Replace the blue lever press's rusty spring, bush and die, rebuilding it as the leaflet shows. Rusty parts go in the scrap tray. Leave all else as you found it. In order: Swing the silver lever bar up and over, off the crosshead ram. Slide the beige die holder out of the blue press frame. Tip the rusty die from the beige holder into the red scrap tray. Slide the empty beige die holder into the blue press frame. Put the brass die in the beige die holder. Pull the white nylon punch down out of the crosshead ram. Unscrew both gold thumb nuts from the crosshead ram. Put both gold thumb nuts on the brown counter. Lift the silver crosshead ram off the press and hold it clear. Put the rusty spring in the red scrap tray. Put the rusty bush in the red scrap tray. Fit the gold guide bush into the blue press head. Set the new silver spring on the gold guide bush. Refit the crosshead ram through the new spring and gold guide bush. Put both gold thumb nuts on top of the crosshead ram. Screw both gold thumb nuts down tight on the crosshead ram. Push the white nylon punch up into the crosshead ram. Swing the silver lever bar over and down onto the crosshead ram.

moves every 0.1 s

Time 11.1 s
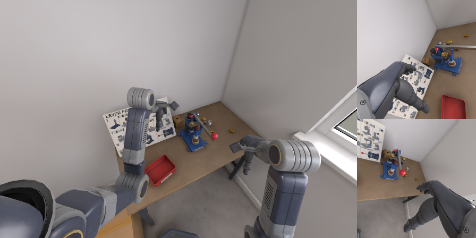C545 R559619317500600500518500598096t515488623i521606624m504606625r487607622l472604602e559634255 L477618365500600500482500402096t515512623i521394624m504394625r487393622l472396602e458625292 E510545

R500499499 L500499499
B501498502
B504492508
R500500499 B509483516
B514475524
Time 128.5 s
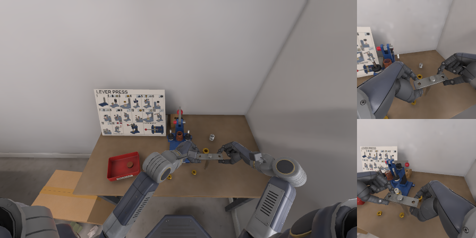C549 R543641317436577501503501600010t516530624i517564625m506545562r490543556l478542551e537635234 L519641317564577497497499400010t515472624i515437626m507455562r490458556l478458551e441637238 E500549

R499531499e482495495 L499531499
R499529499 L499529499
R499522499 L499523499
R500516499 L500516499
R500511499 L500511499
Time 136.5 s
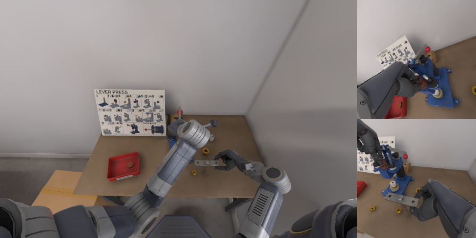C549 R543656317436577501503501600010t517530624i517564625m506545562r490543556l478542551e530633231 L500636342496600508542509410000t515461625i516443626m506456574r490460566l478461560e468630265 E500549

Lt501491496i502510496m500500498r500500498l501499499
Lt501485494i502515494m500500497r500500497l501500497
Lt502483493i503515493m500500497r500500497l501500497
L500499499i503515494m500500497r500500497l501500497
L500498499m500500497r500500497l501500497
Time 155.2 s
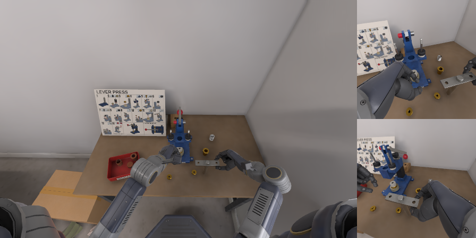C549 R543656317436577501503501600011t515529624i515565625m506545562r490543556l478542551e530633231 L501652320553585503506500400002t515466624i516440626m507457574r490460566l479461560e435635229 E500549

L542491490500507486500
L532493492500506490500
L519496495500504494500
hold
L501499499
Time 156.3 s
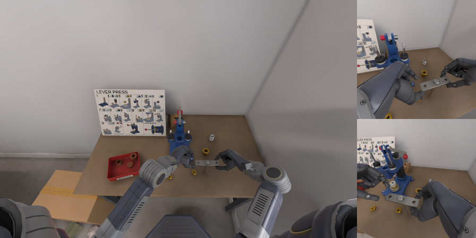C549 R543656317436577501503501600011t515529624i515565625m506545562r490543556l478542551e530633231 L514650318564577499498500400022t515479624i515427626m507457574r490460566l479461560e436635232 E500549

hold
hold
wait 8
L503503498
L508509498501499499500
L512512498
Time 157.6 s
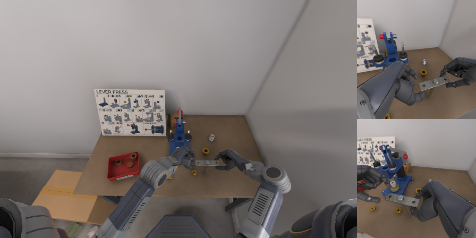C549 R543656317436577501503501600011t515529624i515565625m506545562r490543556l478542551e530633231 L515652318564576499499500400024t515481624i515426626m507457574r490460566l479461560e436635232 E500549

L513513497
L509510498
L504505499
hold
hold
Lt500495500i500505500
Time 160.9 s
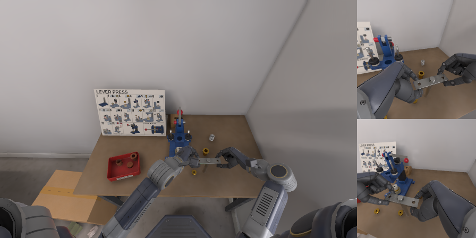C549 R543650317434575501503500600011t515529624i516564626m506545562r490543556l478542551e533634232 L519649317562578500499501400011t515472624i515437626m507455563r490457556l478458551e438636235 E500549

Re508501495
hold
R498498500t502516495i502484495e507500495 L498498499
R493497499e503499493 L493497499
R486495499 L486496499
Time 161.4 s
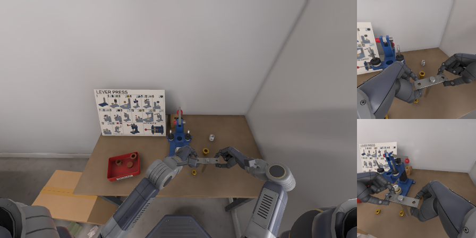C549 R541649317434575501502500600011t515529624i515564625m506545562r490543556l478542551e535634229 L517648317562578500499501400011t515472624i515437626m507455563r490457556l478458551e437636234 E500549

R477495499501500500500 L477495499501500499500
R469495499 L468495499e487496485
R461496499 L460497499
R456497499 L456498500
R455498499 L454498500
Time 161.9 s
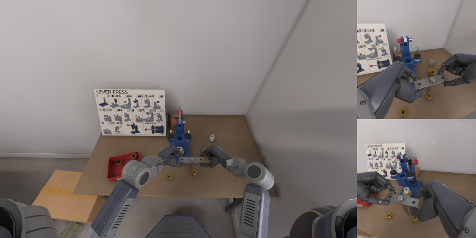C549 R522648317434575502502500600011t515529624i515564625m506545562r490543556l478542551e532631221 L498647318563578501499502400011t515472624i515437626m507455563r490457556l478458551e432634226 E500549

R455499499 L455499499
R455499500e507496486 L455499500
R455498500e510499491 L455499500
R456498499e507500495 L455499499
R456499499e505501500 L456499499
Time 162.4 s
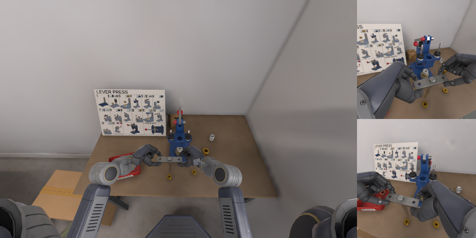C549 R497647317434575502502500600011t515529624i515564625m506545562r490543556l478542551e535630215 L473647318563578501499502400011t515472624i515437626m507455563r490457556l478458551e430631217 E500549

R457498500e505503504 L456499500
R461500500 L460501500
R472508499 L472508499
R484515499 L484515499
R494515499 L494515499e496498497
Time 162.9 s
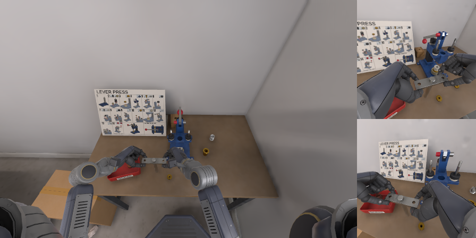C549 R481652318434575502502500600011t515529624i515564625m506545562r490543556l478542551e537631217 L458651318563578501499502400011t515472624i515437626m507455563r490457556l478458551e434631217 E500549

R499512499 L499512499
R501509498 L501509498
R501506498 L501506498
R501503499 L501503499
hold
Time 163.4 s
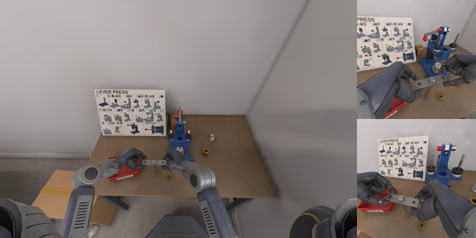C549 R481656317434575502502499600011t515529624i515564625m506545562r490543556l478542551e537630216 L457655318563578501499502400011t515472624i515437626m507455563r490457556l478458551e432630215 E500549

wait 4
R502499499
L502499499
hold
hold
Ri502485495
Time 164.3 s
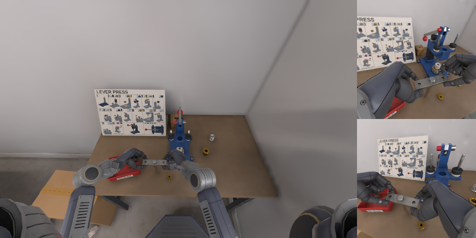C549 R481656318434575502502500600011t515529624i515564625m506545562r490543556l478542551e537630216 L458656318563578501499502400011t515472624i515437626m507455563r490457556l478458551e432630216 E500549

R500499499t501508498i501493498
Rt500499500i500501500
Rt500498500i500501500
Rt500497500i500502500
R501500499500500499500t500497500i500503500
Rt500492500i500508500m500499503r500498502l500499502 L500499499
Rt501494500m500498507r500497504l501498503
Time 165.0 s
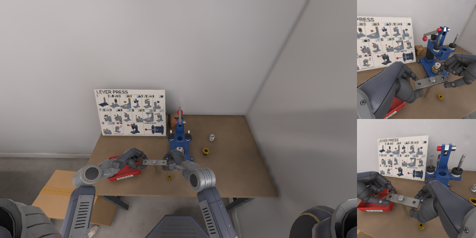C549 R481656318435576502502499600019t514524624i515570626m506545563r490543556l478542551e537630216 L458655318563578501499502400011t515472624i515437626m507455563r490457556l478458551e432630216 E500549

Rm500499508r500498507l501498506
Ri500501500m500499507
Rm500500505r500499503l500500503
Rr500500502l500500502
Rr500500502l500500502
Rm500500501r500500502
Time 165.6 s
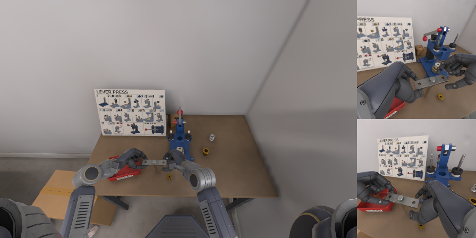C549 R481656318435576502502499600024t515520624i515575626m506543573r490540565l478539559e537630216 L458656318563578501499502400011t515472624i515437626m507455563r490457556l478458551e432630216 E500549

Rr500500502
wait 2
R505494499
R512487499
R525487501500502497500
R538494506500503491500
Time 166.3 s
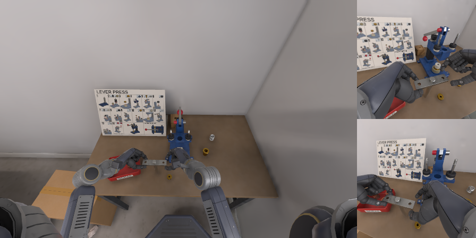C549 R487653318436577503504499600024t515520624i515575626m506543574r490540566l478540559e537630216 L458656318563578501499502400011t515472624i515437626m507455563r490457556l478458551e432630216 E500549

R546502510501504487500
R549508512501505484500
R548511513500506483500
R546512514501506483500
R540513513501506482500
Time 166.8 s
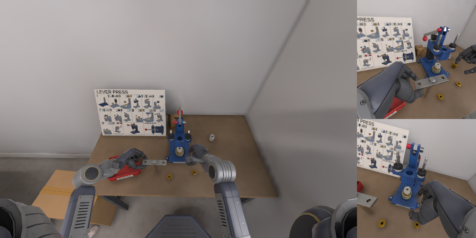C549 R513657325461592509513496599024t515520624i515575626m506543574r490540566l478540559e538632219 L458655318563578501499502400011t515472624i515437626m507455563r490457556l478458551e432630216 E500549

R532513514501506482500
R526513514501506482500e505505513
R522513514501506482500
R518514514501507482500
R516514514501507482500
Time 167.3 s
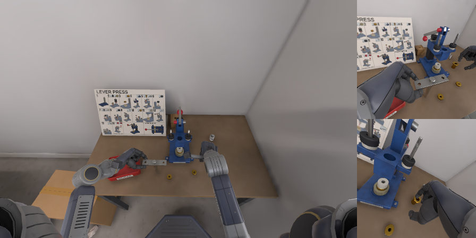C549 R527664333491599512521490597024t515520624i515575626m506543574r490540566l478540559e542635227 L458655318563578501499502400011t515472624i515437626m507455563r490457556l478458551e432630216 E500549

R514513514500506483500
R511512513500505485500
R507508508501503489500
R503503502501501495500
hold
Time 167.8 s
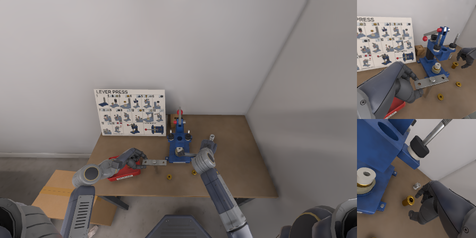C549 R534670339518597513525483595024t515520624i515575626m506543574r490540566l478540559e550637236 L458655318563578501499501400011t515472624i515437626m507455563r490457556l478458551e432630215 E500549

R500499499
hold
hold
Ri500498500
Rt500509500i500490500
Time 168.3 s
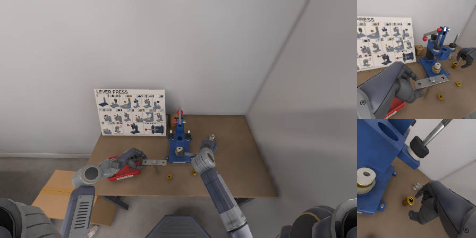C549 R534670339518597513526482595024t515520624i515574626m506543574r490540566l478540559e550637236 L458655318563578501499502400011t515472624i515437626m507455563r490457556l478458551e432630215 E500549

Rt500511500i501487500
Rt500511500i500493499
Rt500503500i500494499
Rt500502500i500497500
Rt500499500i500499500
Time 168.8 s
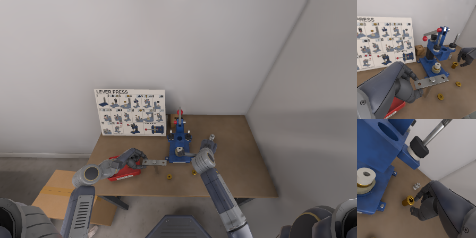C549 R534670339518597513525482595007t515530624i515562625m506543574r490540566l478540559e550637236 L458655318563578501499502400011t515472624i515437626m507455563r490457556l478458551e432630215 E500549

Rt500505499i501495499m500500499r500500499l501500499
Rt500502500i500499500m500501500r500500499l501500500
Rt500505499i500495499
Rt501510497i502490497m500500497r500500497l500500498
Rt500499501i500502501m500500501r500500501l500500501
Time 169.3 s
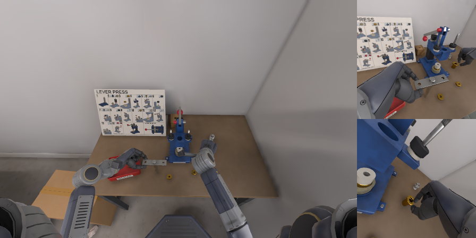C549 R534670339518597513525482595000t516537623i516555624m506544573r490540565l479540559e550637236 L458655318563578501499502400011t515472624i515437626m507455563r490457556l478458551e432630215 E500549

hold
Rm500500502r500500502
hold
R501503501
R503508504500501500500
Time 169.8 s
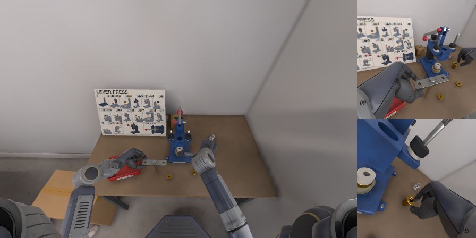C549 R534671340518597513525482595004t515533625i516560626m506544574r490540566l479539560e551637236 L458655318563578501499502400011t515472624i515437626m507455563r490457556l478458551e432630215 E500549

R504512506
R504515506
R504515504500500501500
R504513502
R502509500
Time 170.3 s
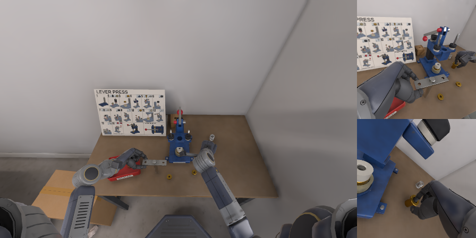C549 R536678342518598512527483595004t515533625i516560626m506544574r490540566l479539560e552637238 L458655318563578501499502400011t515472624i515437626m507455563r490457556l478458551e432630215 E500549

hold
R500500499
hold
Rt500502500i500499500
Rt500507500i501494500
hold
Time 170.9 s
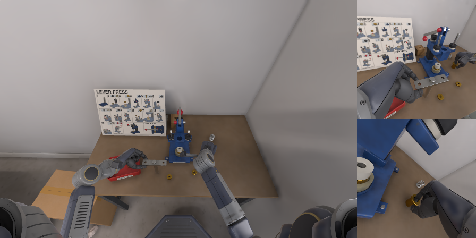C549 R536679343518598513527483595001t515535625i516559626m506544574r490540566l479539560e552637238 L458655318563578501499502400011t515472624i515437626m507455563r490457556l478458551e432630215 E500549

Rt500506500i501493500
Rt500504498i500495498
Rt500508496i501491496m500500498r500500498l500500498
Rt501513495i502487495m500500497r500500497
Rm500500497r500500497l501500497
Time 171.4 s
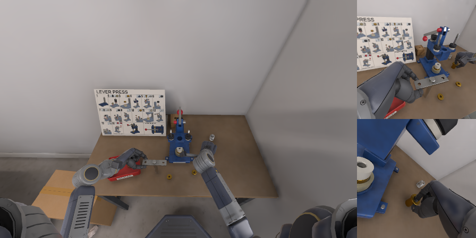C549 R536679342518598512527483595000t515537624i516556626m506544573r490540565l479540558e552637238 L458655318563578501499502400011t515472624i515437626m507455563r490457556l478458551e432630215 E500549

Rt502509497i501492497m500500497r500500497
Rt501505499i500495498m500500497r500500497l500500498
Rm500500497r500500497l500500498
R500493499i501494498m500500497r500501498l500500498
R500482499t502506498l500501498
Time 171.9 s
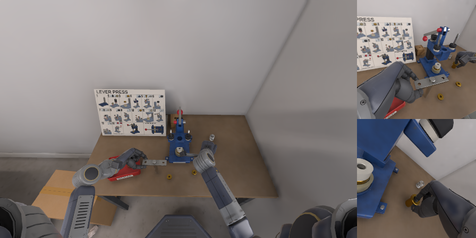C549 R536678342518598512527483595000t515537625i516556626m507544567r490540560l479540555e552637238 L458655318563578501499502400011t515472624i515437626m507455563r490457556l478458551e432630215 E500549

R497467497500501500500
R493455493500502500500
R486450489500503500500t501507498i501493498r500501499
R482450485500504500500t501509497i501492497m500500499l500500499
R479451482500505500500t501510497i501491497m500501498r500501498l500501498e519495544
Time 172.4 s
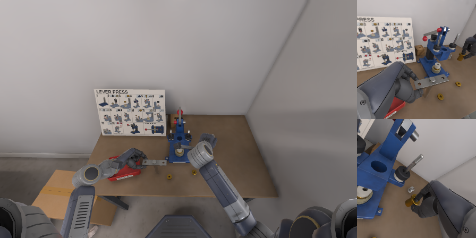C549 R530653337518598512532483593000t515537624i516556626m507544566r490542559l478541553e557637247 L458655318563578501499502400011t515472624i515437626m507455563r490457556l478458551e432630215 E500549

R478451482500505499500t502511497i502490497m500500497r499501498e516491554
R481458485499504499500t502512496i502489496m500500497r499501498
R485468488499503500500i502488495m500500498r500501498l500500499
R489475491500503500500m500501499
R490477492500503500500e488494521
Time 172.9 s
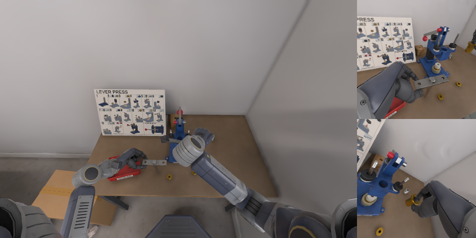C549 R521635331520597511538482591000t515538624i516556625m507545563r490543556l478541551e560632269 L458655318563578501499501400011t515472624i515437626m507455563r490457556l478458551e432630215 E500549

R489478494500503500500e472500505
R487482496500503500500e461504493
R486487498500503500500e460503490
R485489500500503500500e462501492
R485488501500504500500e464498493
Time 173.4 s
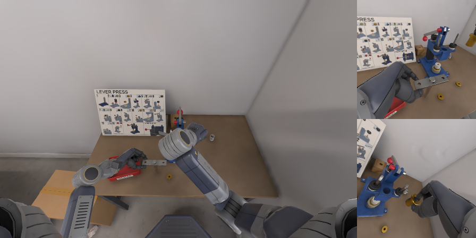C549 R514626330520598509543483589000t515538624i516556625m507545563r490543556l478541551e542632268 L458655318563578501499502400011t515472624i515437626m507455563r490457556l478458551e432630215 E500549

R485489501500504500500e465495495
R475494510500506500500e462490501
R463501521501509500500e457484507
R464510525501509500500e462483504
R474518522500506500500e475488501
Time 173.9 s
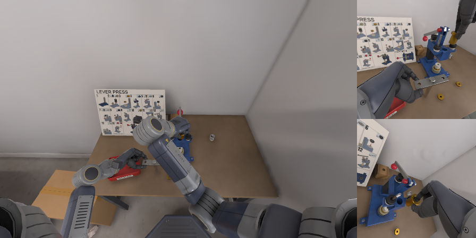C549 R498628339522597506554483582000t515538624i516556625m507545563r490543556l478541551e521626268 L458655318563578501499502400011t515472624i515437626m507455563r490457556l478458551e432630215 E500549

R488521515500503500500e491496500
R500518508e502502498
R504511502
R503504500501500501500
R501500499
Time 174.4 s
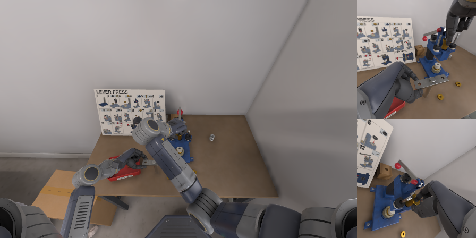C549 R496635342521598506556483581000t515538624i516556625m507545563r490543556l478541551e519626267 L458655318563578501499502400011t515472624i515437626m507455563r490457556l478458551e432630215 E500549

hold
hold
hold
R503500499
R504501499
R503501499
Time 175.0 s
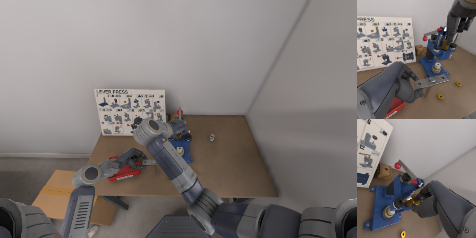C549 R497635342521598506556483581000t515538624i516556625m507545563r490543556l478541551e520626267 L458655318563578501499502400011t515472624i515437626m507455563r490457556l478458551e432630215 E500549

hold
hold
R501500499
R501502499
R502503498
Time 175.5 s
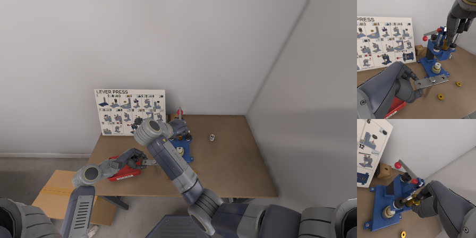C549 R497636342521598506556483581000t515538624i516556625m507545563r490543556l478541551e520626267 L458655318563578501499502400011t515472624i515437626m507455563r490457556l478458551e432630215 E500549

R502502498
R501502499
Rt503512496i502489496
R501501499
hold
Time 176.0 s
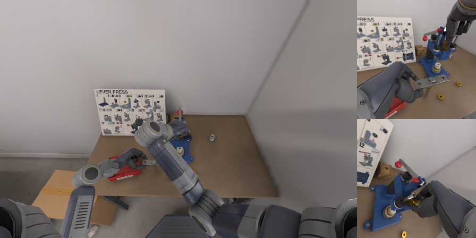C549 R497637342521598506556483581000t515538624i516556625m507545563r490543556l478541551e521627266 L458655318563578501499502400011t515472624i515437626m507455563r490457556l478458551e432630215 E500549

hold
hold
R501503499
R500508499499500500500
R500511499
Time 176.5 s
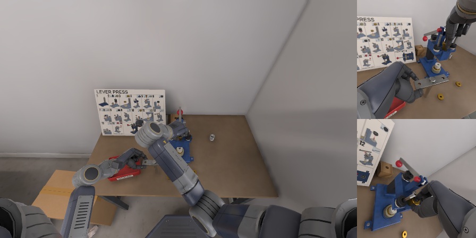C549 R497639342521598505556483581000t515538624i516556625m507545563r490543556l478541551e521627266 L458655318563578501499502400011t515472624i515437626m507455563r490457556l478458551e432630215 E500549

R501511499
R501507499
R501502499
hold
hold
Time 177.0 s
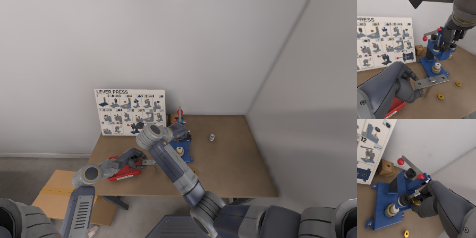C549 R497642342521598505556484581000t515538624i516556625m507545563r490543556l478541551e522628265 L458655318563578501499502400011t515472624i515437626m507455563r490457556l478458551e432630215 E500549

Rt502507498i501493498
Rt500501500i500499500
Rt500499500i500501500
Rt500497500i500502499
Rt500496500i500502499
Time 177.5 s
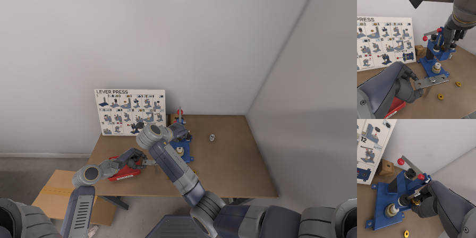C549 R497642342521598505556484581000t515538624i516559626m507545563r490543556l478541551e522628265 L458655318563578501499502400011t515472624i515437626m507455563r490457556l478458551e432630215 E500549

Rt500496500i500502499
Rt500495500
Rt500495501
hold
Rm500500502r500499502l501499502
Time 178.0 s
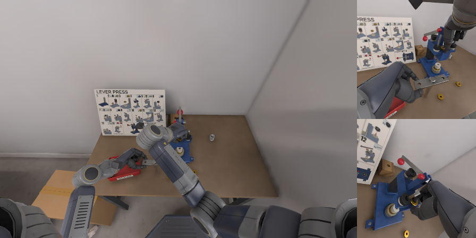C549 R497643342521598505556484581006t515532624i516561625m507545563r490543556l478541551e522628265 L458655318563578501499502400011t515472624i515437626m507455563r490457556l478458551e432630215 E500549

R501497499t501500500m500499506r500499504l501498505
R501492499500500501500t500501500i499501501m500499504r500497505l500499504
R503489501500499503500m500499507r500499506
R505491504501496508500r500499505l500500502
R507495506501494511500m499500505r500501503
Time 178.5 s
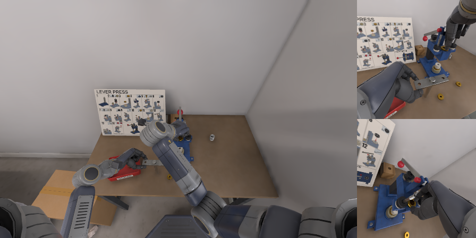C549 R498639343515599506554487583005t515532625i515562626m507543571r490540564l478540556e523628266 L458655318563578501499502400011t515472624i515437626m507455563r490457556l478458551e432630215 E500549

R507500505501495510500r500500502
R505504503501497507500m500500502l500500502
R504507502r500500502
R504507501500500501500
R505505500500500501500r499501502l501500501
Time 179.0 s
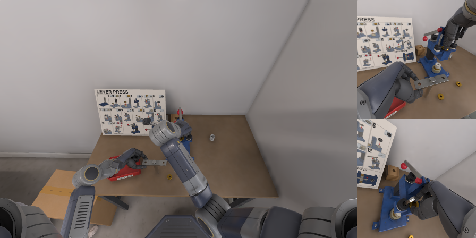C549 R499641345505600508550491586005t515532625i515561626m507544574r490540565l478540559e526630264 L458655318563578501499502400011t515472624i515437626m507455563r490457556l478458551e433630215 E500549

Rr499501502
hold
Rr500501502
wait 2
R503493497t500502500i500498500r500501501
R503481495
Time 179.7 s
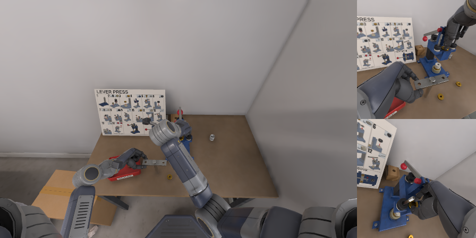C549 R499640345505600508550491586005t515533625i515561626m507544574r490540567l479540559e526630264 L458655318563578501499502400011t515472624i515437626m507455563r490457556l478458551e433630215 E500549

R506464496500498501500
R511454497500495500500r501500500
R522457504501490500500
R534466512501485500500
R541472517501482500500r500500499
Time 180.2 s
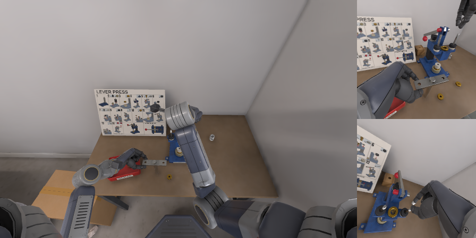C549 R510619348503600509534490594002t515534625i516560626m507544574r490540567l479540559e524627270 L458655318563578501499502400011t515472624i515437626m507455563r490457556l478458551e432630215 E500549

R543477517501481500500
R543489516501481500500
R542503516502482500500
R537522514502484500500
R531537512501487500500 Lt503483496
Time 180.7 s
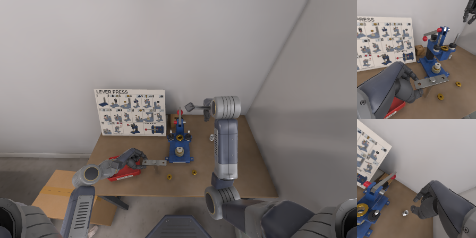C549 R530621357500599511502489599002t515534625i516560626m507544574r490540566l479540559e533628274 L458655318563578501499502400011t515472624i515437626m507455563r490457556l478458551e432630215 E500549

R526545510501489500500
R523547508501490500500
R521549507501491500500
R521549508501491500500
R521549508501491500500 L500499499
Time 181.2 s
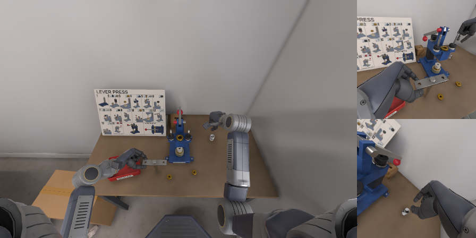C549 R543647363497599512483488598002t515534625i516560626m507544574r490540566l479540559e542634264 L458655318563578501499502400011t516472625i515437626m507455563r490457556l478458551e432630215 E500549

R521549508501491500500
R521549507501491500500
R520546507501491500500
R516537505501493500500
R510525504501495500500
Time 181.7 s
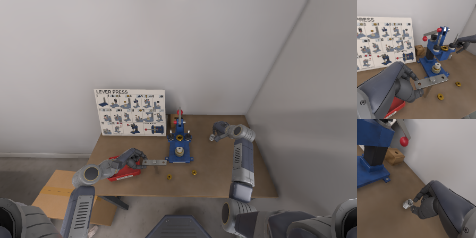C549 R552669366495599513470487594002t515534625i516560626m507544574r490540566l479540559e545634263 L458655318563578501499502400011t516472625i515437626m507455563r490457556l478458551e432630215 E500549

R505512502
hold
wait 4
Lt501483495
hold
R499500499
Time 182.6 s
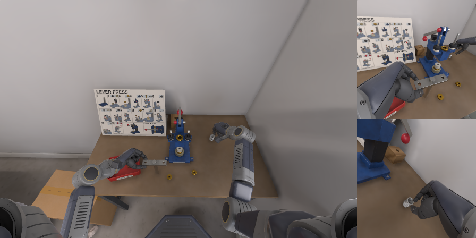C549 R553672367495599513468486594002t515534625i516560626m507544574r490540566l479540559e546634264 L458655318563578501499501400011t516472625i515437626m507455563r490457556l478458551e432630215 E500549

hold
hold
hold
R499504501
R498510503500499500500
R498514504e496498504
